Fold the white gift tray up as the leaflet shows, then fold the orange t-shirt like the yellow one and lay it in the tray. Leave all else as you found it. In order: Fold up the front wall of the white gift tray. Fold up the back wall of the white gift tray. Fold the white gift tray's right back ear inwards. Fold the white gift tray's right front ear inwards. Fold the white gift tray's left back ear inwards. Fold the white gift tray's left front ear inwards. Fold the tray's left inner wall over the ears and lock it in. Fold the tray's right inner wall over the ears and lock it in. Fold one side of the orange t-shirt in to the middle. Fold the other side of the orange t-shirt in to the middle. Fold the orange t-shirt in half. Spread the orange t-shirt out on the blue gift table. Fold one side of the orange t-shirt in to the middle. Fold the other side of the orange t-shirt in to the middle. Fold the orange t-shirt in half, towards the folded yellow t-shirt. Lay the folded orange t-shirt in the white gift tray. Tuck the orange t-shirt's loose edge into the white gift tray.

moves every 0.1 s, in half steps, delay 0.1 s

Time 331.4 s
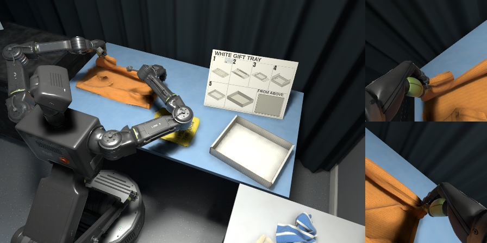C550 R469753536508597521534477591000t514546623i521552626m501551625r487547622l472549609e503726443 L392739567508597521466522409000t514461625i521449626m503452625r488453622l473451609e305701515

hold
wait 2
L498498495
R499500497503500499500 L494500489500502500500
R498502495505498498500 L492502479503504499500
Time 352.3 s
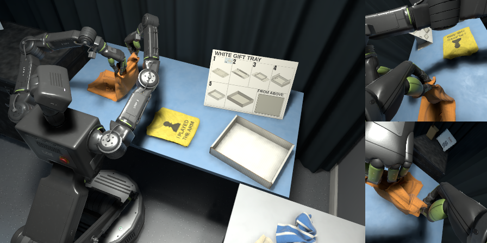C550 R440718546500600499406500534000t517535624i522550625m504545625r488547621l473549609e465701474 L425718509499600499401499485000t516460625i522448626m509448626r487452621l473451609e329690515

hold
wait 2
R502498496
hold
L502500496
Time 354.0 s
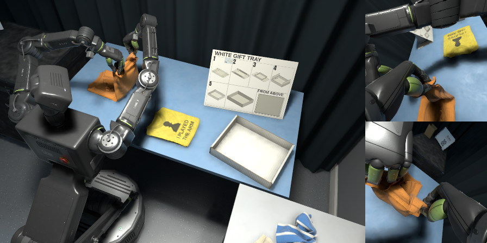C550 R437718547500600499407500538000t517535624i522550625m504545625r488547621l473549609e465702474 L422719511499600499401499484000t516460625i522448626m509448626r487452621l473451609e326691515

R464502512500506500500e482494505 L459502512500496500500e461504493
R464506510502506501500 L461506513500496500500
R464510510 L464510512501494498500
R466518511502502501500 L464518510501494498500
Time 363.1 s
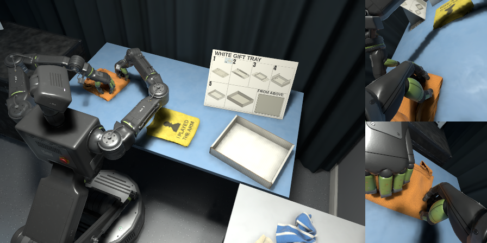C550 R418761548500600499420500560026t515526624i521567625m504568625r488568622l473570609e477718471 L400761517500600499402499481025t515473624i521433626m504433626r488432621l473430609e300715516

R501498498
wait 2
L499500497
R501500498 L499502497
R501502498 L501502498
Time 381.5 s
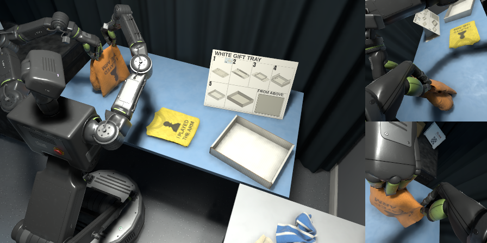C550 R411705550500600500414500552000t515535624i521549625m502547625r487547622l472549609e460682476 L397705520500600500403500477000t514460625i521450626m504450625r487453622l473451610e302681513

R502458496e499460502 L500458496e500460500
R502458496e497460501 L500458496e502460501
R501458498e497462501 L502460496e502462501
R499456497e497460501 L502456496e502460501
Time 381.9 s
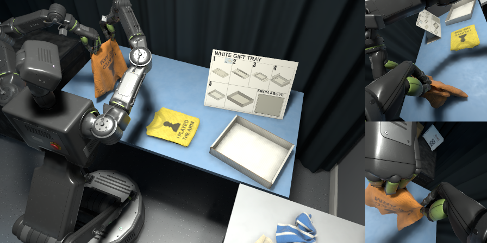C550 R411696550500600500414500552000t515535624i521549625m502547625r487547622l472549609e460673475 L397696520500600500403500477000t514460625i521450626m504450625r487453622l473451610e302672513

R500458496e499460502 L502456496e502458501
R502464496e502464501 L501464498e499462502
R502476496e504474502 L501478498e499472502
R502490496e503490499 L502492496
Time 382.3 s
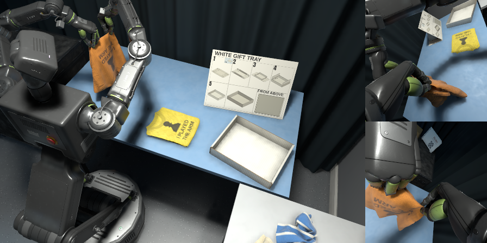C550 R411687550500600500414500552000t515535624i521549625m502547625r487547622l472549609e461664476 L397687520500600500403500477000t514460625i521450626m504450625r487453622l473451610e302663513

hold
hold
hold
hold
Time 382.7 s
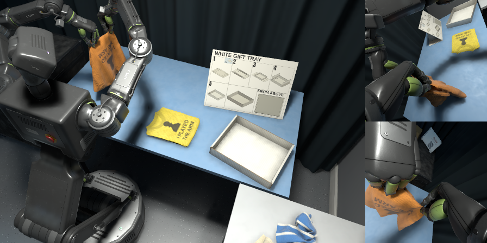C550 R411687550500600500414500552000t515535624i521549625m502547625r487547622l472549609e461663475 L397687521500600500403500476000t514460625i521450626m504450625r487453622l473451610e302662513

hold
hold
hold
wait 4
R510496493 L509496495
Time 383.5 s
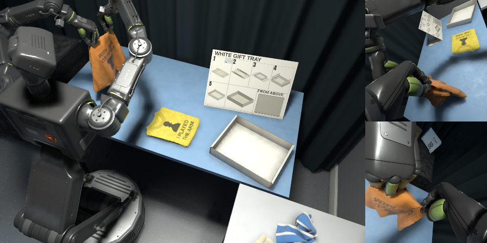C550 R411686550500600500414500552000t515535624i521549625m502547625r487547622l472549609e461663475 L397687520500600500403500476000t514460625i521450626m504450625r487453622l473451610e302662513

R519498491 L519496491
R535498487 L535498487
R547498484 L547498484
R555496482499500502500 L555498482500502500500
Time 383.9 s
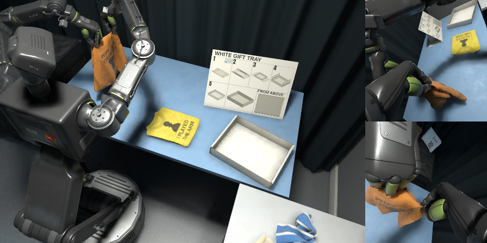C550 R416686549500600500414500552000t515535624i521549625m502547625r487547622l472549609e464664474 L402687519500600500403500476000t514460625i521450626m504450625r487453622l473451610e305661514

R556496480 L555496482
R555498482 L555498482501502498500
R555498482500502500500e534500480 L555498482
R553498481 L553498481500502500500
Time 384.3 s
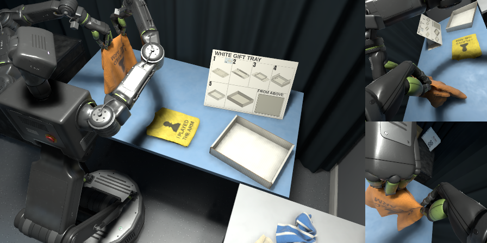C550 R429687545500600500415500552000t515535624i521549625m502547625r487547622l472549609e473665470 L415687516500600500402500478000t514460625i521450626m504450625r487453622l473451610e316659516

R553496481 L553496481e553486500
R553496481 L555498482e552484498
R554498483 L555498482
R554498483498502499500 L553498481
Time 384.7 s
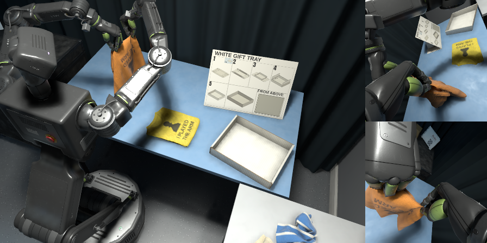C550 R441686542499600500415499553000t515535624i521549625m502547625r487547622l472549609e480666466 L427687512499600500402499479000t514460625i521450626m504450625r487453622l473451610e328656516

R552498483 L552498483501502498500
R551498480 L552498483
R553498481 L552498483
R553498481 L551498480
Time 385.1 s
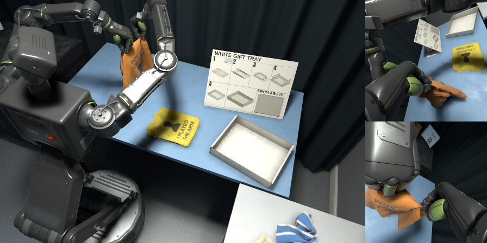C550 R453686538500600500415500553000t515535624i521549625m502547625r487547622l472549609e486667461 L439687509500600500402500480000t514460625i521450626m504450625r487453622l473451610e340654515

R552498483500502500500e518498480 L551500480
R552500483 L552500483
R551498482 L552500483
R549500481 L551500482
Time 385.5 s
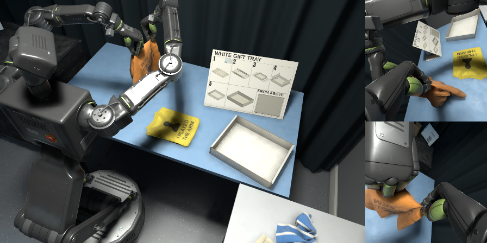C550 R465687535499600500416500554000t515535624i521549625m502547625r487547622l472549609e491668457 L451687505500600500402500480000t514460625i521450626m504450625r487453622l473451610e352653513

R551500482500502500500 L550500484
R551500482 L550500484
R551500482 L549500481
R551500482499502497500 L550500479
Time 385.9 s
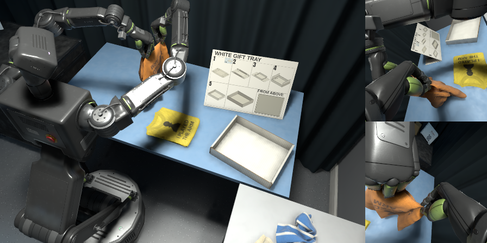C550 R477687531499600500416499555000t515535624i521549625m502547625r487547622l472549609e494669453 L463688501500600500402500479000t514460625i521450626m504450625r487453622l473451610e363654508

R551500482 L551502482
R548500483500502500500 L548502483
R543500483 L543500483
R533500487e501494494 L533500487
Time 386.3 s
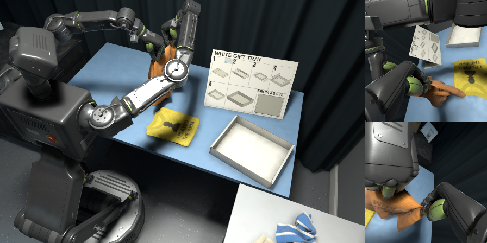C550 R489688528499600500417499556000t515535624i521549625m502547625r487547622l472549609e496670451 L475689498500600500402500480000t514460625i521450626m504450625r487453622l473451610e375655502

R518498491 L519500491
R506496496 L506498496
hold
hold
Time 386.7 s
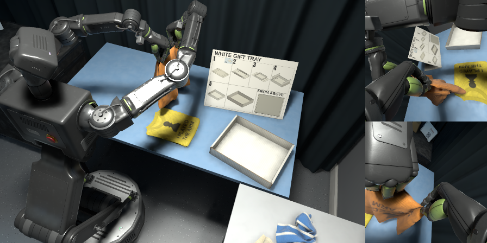C550 R493688526499600500417499556000t515535624i521549625m502547625r487547622l472549609e497669450 L479689496500600500402500480000t514460625i521450626m504450625r487453622l473451610e380656498

hold
R497498496
hold
L495496497
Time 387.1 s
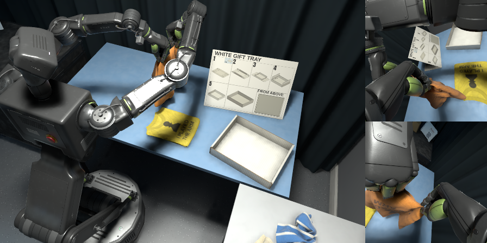C550 R493689526499600500417500556000t515535624i521549625m502547625r487547622l472549609e497669450 L479689496500600500402500479000t514460625i521450626m504450625r487453622l473451610e380656498

L492496498
hold
hold
hold
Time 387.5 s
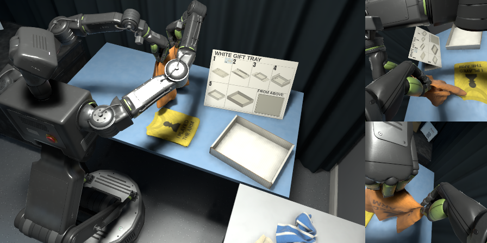C550 R493689526499600500417500556000t515535624i521549625m502547625r487547622l472549609e497669450 L479689496500600500402500479000t514460625i521450626m504450625r487453622l473451610e380656498

hold
hold
hold
hold
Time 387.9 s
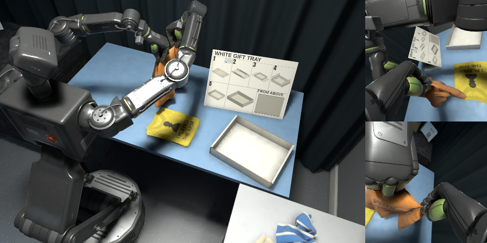C550 R493689526499600500417500556000t515535624i521549625m502547625r487547622l472549609e497669450 L479689496500600500402500479000t514460625i521450626m504450625r487453622l473451610e380656498

hold
hold
hold
hold
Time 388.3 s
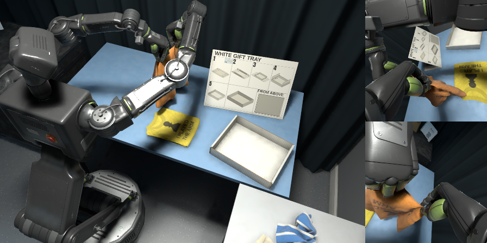C550 R493689526499600500417500556000t515535624i521549625m502547625r487547622l472549609e497669450 L479689496500600500402500480000t514460625i521450626m504450625r487453622l473451610e380656498

hold
hold
hold
hold
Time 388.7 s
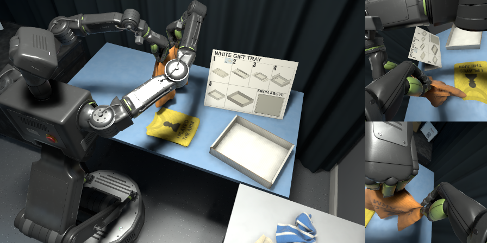C550 R493689526499600500417500556000t515535624i521549625m502547625r487547622l472549609e497669450 L479689496500600500402500480000t514460625i521450626m504450625r487453622l473451610e380656498

hold
R495504497 L496506498
R494514499 L494514499
R491526500 L489528499
R486536502 L486538502
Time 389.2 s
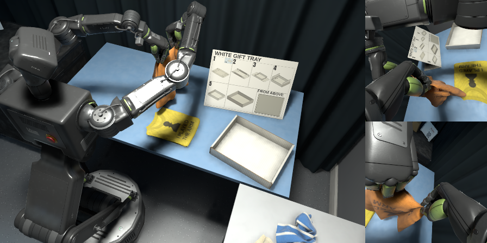C550 R493690526499600500417500556000t515535624i521549625m502547625r487547622l472549609e497670450 L478691496500600500402500480000t514460625i521450626m504450625r487453622l473451610e379656499

R479542503 L480542504
R473542505 L474540508e479510521
R470538508 L470538508
R467534509 L465534508
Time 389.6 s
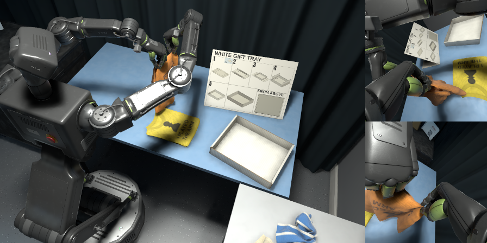C550 R489699528500600500417500556000t515535624i521549625m502547625r487547622l472549609e500675448 L475700498500600500402500479000t514460625i521450626m504450625r487453622l473451610e375659504

R463532509 L462532511
R460530510 L460528510
R457526511502498501500e497510505 L457528511
R456524510 L457526511
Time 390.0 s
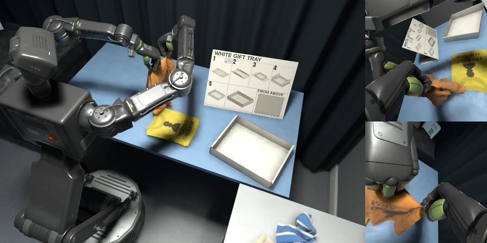C550 R482707530500600499417500556000t515535624i521549625m502547625r487547622l472549609e500680448 L467707500500600500402500479000t514460625i521450626m504450625r487453622l473451610e368661509

R456524510500498500500 L457524511
R458526509500498500500 L456526510
R457526511500498500500 L456526510499498502500
R456526510500498500500 L458526509
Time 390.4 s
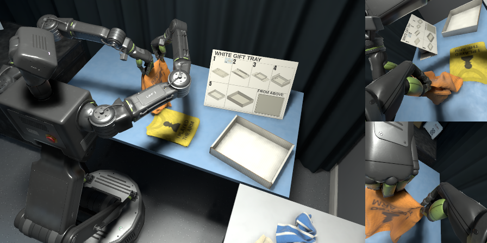C550 R473713533499600500416500555000t515535624i521549625m502547625r487547622l472549609e499682450 L458714503500600500402500479000t514460625i521450626m504450625r487453622l473451610e359663514

R456526508 L458526509
R458526509503498499500 L458528509500498500500
R458526509 L458526509
R458528509500498500500e487510518 L458526509
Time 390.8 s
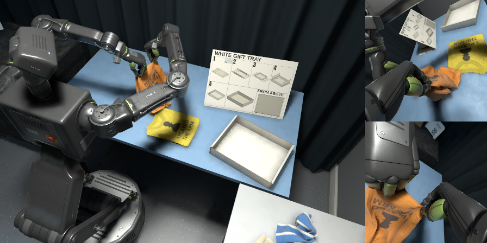C550 R464720535500600500416500554000t515535624i521549625m502547625r487547622l472549609e497685453 L449720505500600500403500478000t514460625i521450626m504450625r487453622l473451610e351665517

R458530509e488508516 L457528511
R458528509500498500500 L460528510500498500500
R459528507 L458530509
R459528507 L458530509e463510507
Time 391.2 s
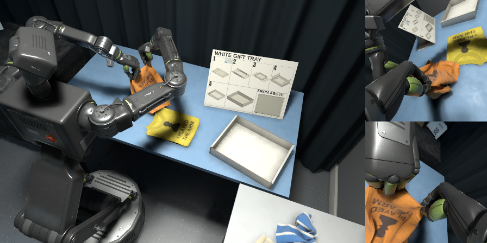C550 R455727538500600500415500553000t515535624i521549625m502547625r487547622l472549609e495687456 L441727508500600500403500477000t514460625i521449626m504450625r487453622l473451610e343668520

R459528507 L458530509
R460528510 L459528507500498500500
R458528509 L458528509
R459530507 L460530510
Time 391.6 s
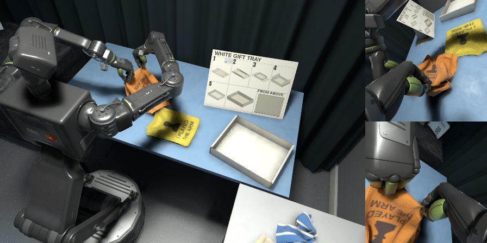C550 R447733540500600500415500552000t515535624i521549625m502547625r487547622l472549609e492690459 L432734510500600500403500476000t514460625i521449626m504450625r487453622l473451610e335671521

R458528509 L460530510
R461528508 L461528508
R461530508 L461528508500498500500
R461528508e477508520 L461530508
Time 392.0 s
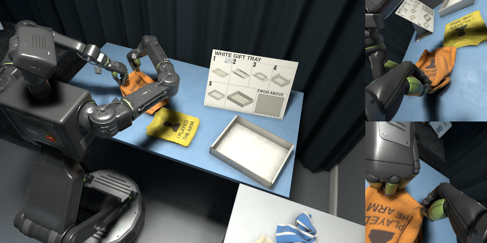C550 R438740542500600500415500552000t515535624i521549625m502547625r487547622l472549609e488694463 L424741513500600500403500475000t514460625i521449626m504450625r487453622l473451610e327675522

R460526510 L460530510
R460526510 L458528509
R461528508 L460526510500498500500
R461528508502498501500 L460528510
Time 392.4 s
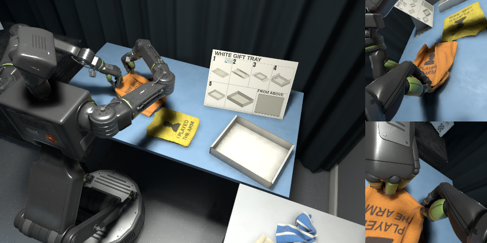C550 R430747545500600500415500552000t515535624i521549625m502547625r487547622l472549609e483696467 L415747515500600500403500475000t514460625i521449626m504450625r487453622l473451610e318679521

R458526509 L458528509
R458526509 L458526509502498501500
R458526509 L458526509e467510491
R460524510e464510521 L459524512e464506487
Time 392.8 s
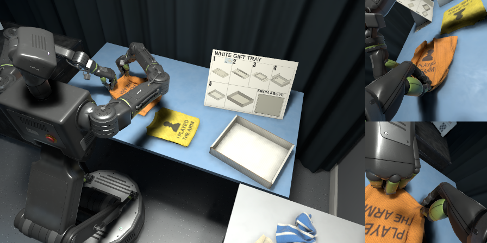C550 R421753547499600500414499552000t515535624i521549625m502547625r487547622l472549609e477700470 L406754517500600500404500473000t514460625i521449626m504450625r487453622l473451610e310683520

R460522510e465506519 L460522510e466508488
R462518511 L463520509e468504489
R473516505 L472516507
R483506503 L483506503
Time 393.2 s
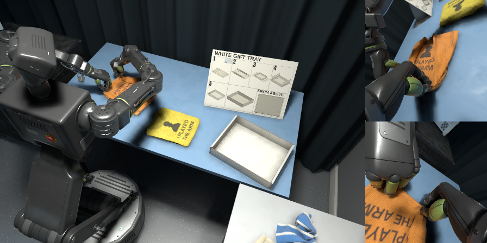C550 R412759550499600500414500552000t515535624i521549625m502547625r487547622l472549609e469702474 L397759520500600500404500473000t514460625i521450626m504450625r487453622l473451610e302685517

L491504500t506463480
L499500497
hold
hold
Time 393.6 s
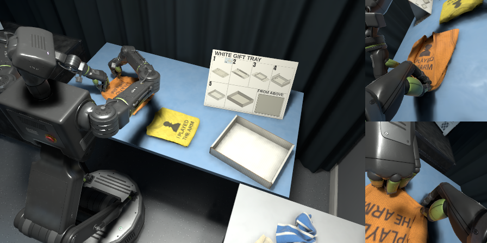C550 R409760551499600500414499552000t515535624i521549625m502547625r487547622l472549609e467703475 L395761521500600500404500473000t514460625i521450626m504450625r487453622l473451610e300685516

hold
hold
L504498497
L505498498
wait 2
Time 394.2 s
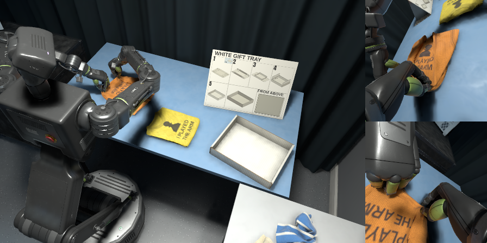C550 R410760551499600500414499552000t515535624i521549625m502547625r487547622l472549609e467703475 L395761521500600500404500473000t514460625i521450626m504450625r487453622l473451610e301685517

hold
R499498497t504533485i498482491m503493496r500503500l499502500 Lt505467483i498519491m500507496r500498500l499498500
Rt502515494i500499498m501505499r500508500l498510501 Lt503488494i500499500m500495500r500493500l497489501
Rt500493500i500518501m500519501r498526502l499521501 Lt501512500i500485501m500485501r498474502l498476501
Rt499484500i500522500m499523501r499525500l500522500 Lt501521500i500478500m500481501r499475500l500479500
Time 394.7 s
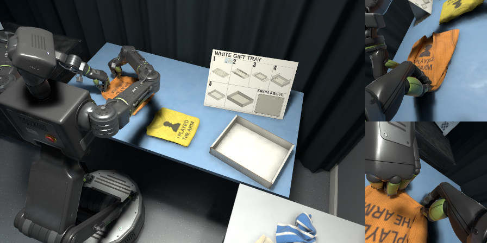C550 R409760551499600500414499552000t516535624i521550625m505550625r487550621l471552609e467703475 L395761521500600500404500473000t514460624i521448626m504448625r487450622l472448610e301685517

Rt499479501i499519499m500517499r501517499l501514499 Lt501526501i499478499m500485500r501482499
Rt500488500i500512499m501511499r502506499l501509499 Lt500514500i500488499m500489500l502493499
Rt500496500i500505500 Lt500504500
Rm500502500r500501500l501503500 Li500501500m500497500
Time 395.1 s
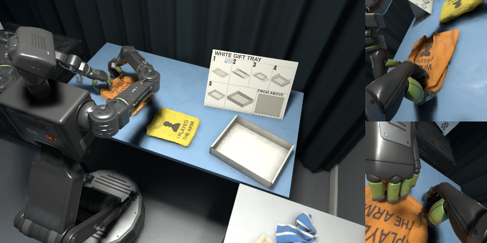C550 R409760551499600500414499552039t515519624i521573625m504572625r487574622l472574609e467703475 L395761521500600500404500473040t515482624i521425626m504428625r487425622l472426610e301685517

Lt500499500i500501500
Rt500501500i500499500
hold
L501500498
hold
L500498496
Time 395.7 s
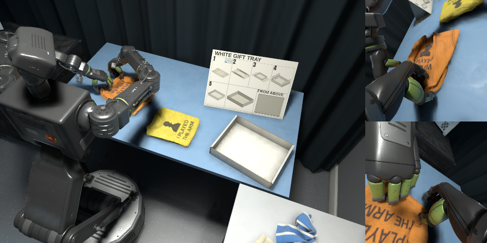C550 R409760551499600500414499552040t515520624i521574625m504574625r487575622l473577609e467703475 L395761521500600500404500473040t515481624i521426626m504425625r488425622l473424610e301685517

R501496498 L500494496
R501492498 L501490498
R501484498 L501484498
R504476497 L503478495
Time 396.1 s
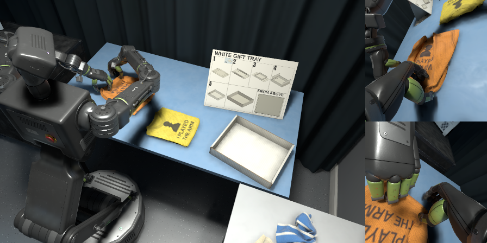C550 R409759551499600500414499552040t515520624i521574625m504574625r487575622l473577609e467703475 L395760521500600500404500473040t515481624i521426626m504425625r488425622l473424610e301685517

R509466500 L507466490
R517454501 L514452484
R524448500 L518448480
R528454502 L522456477
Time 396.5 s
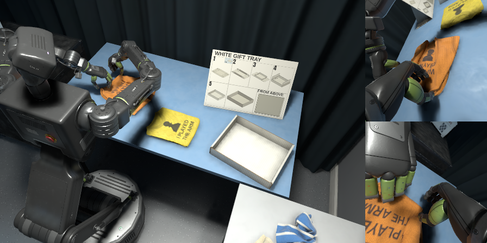C550 R412751552499600500414499552040t515520624i521574625m504574625r487575622l473577609e469699475 L397752519500600500404500473040t515481624i521426626m504425625r488425622l473424610e301681516

R533462500 L525464474
R542466500 L529470472
R551470500498502499500 L536472470
R559472497 L541474469500502500500
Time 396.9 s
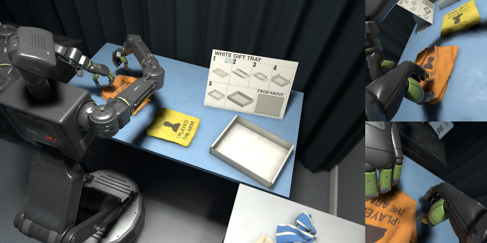C550 R420744552499600500414499552040t515520624i521574625m504574625r487575622l473577609e472696474 L402744514499600500404500473040t515481624i521426626m504425625r488425622l473424610e305677518

R566472496e525486485 L544476463
R575474495e526486483 L550478459501502498500
R580478495500502500500e526488483 L553482457
R584484495 L555488457498502499500e567490507
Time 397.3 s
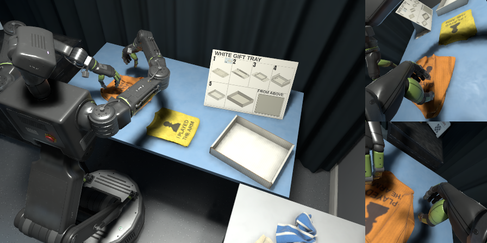C550 R435738552499600500415500553040t515520624i521574625m504574625r487575622l473577609e478693471 L413740506500600501403500474040t515481624i521426626m504425625r488425622l473423610e316675520

R573488495 L546492462
R552488498 L535492472500502500500
R528496498 L517496482
L503498493
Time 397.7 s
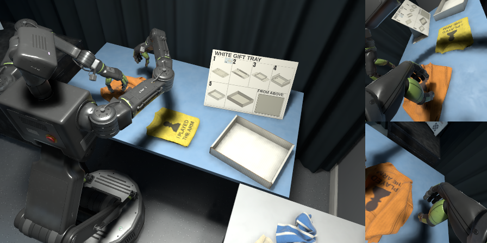C550 R449736551499600500415499553040t515520624i521574625m504574625r487575622l473577609e482691468 L422739499499600500403499476040t515481624i521426626m504425625r488425622l473423610e328673522

hold
hold
hold
hold
hold
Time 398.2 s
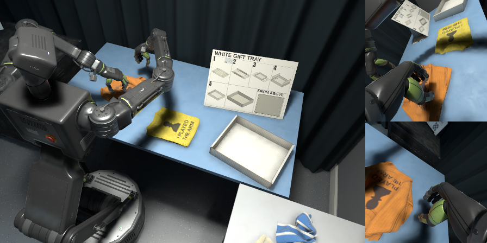C550 R450736551499600500415500553040t515520624i521574625m504574625r487575622l473577609e482692468 L422739499499600500403499476040t515481624i521426626m504425625r488425622l473423610e329673522

L497498501
R496498498
hold
hold
hold
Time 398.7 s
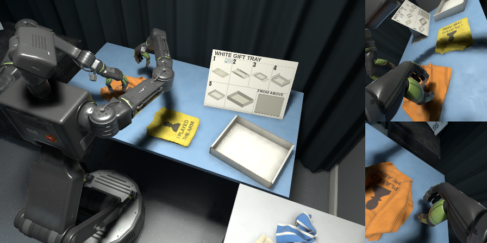C550 R449736551500600500415500553040t515520624i521574625m504574625r487575622l473577609e482692468 L422739499499600500403499476040t515481624i521426626m504425625r488425622l473423610e329673522

R502504490502500501500t500504500i500496500m500496500r500495500l500496500 L510506493
R509514480503500504500 L521516488501498498500
R520528467504500506500t500502500i500499500m500500501 L536528479500494500500
R522540457504498506500t501512498i500494499m500498500r500499500 L548536474500492500500
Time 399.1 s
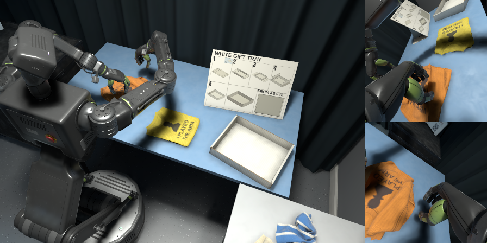C550 R451739549498600501415498553033t515523624i521571625m504571625r487571622l473573609e485693465 L425741498500600500403500474040t515481624i521426626m504425625r488425622l473424610e332674522

R522544457504498506500t500503500i500498500m500499500l500499500 L551542475500492500500
R520544463504498506500t501511498i500493499m500496499 L546544477501492498500
R512542470504498506500t499495501i500502500m500499500 L533540482501494498500
R506540478 L522538486501496498500
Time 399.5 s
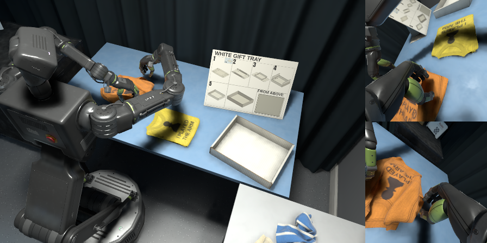C550 R456749541493600504415492552021t516531623i521566625m504569625r487570622l473572609e493700457 L436751493499600500405500469040t515481624i521426626m504425625r488425622l473423610e346682521

R503538484501500503500i500504501e506518487 L514536489500496500500
R501536489501500503500e502514492 L511534492
R502532490 L507532494501498498500
R501528494 L504528495501498498500
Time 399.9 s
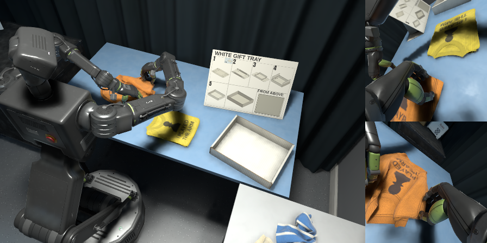C550 R457757538491599505415490551030t515525624i521570625m504569625r487570622l473572609e495705453 L440759491499600500406499467040t515481624i521426626m504425625r488425622l473423610e352689520

R498520495 L501522498
R496510498502500501500 L498512499
hold
R498500499
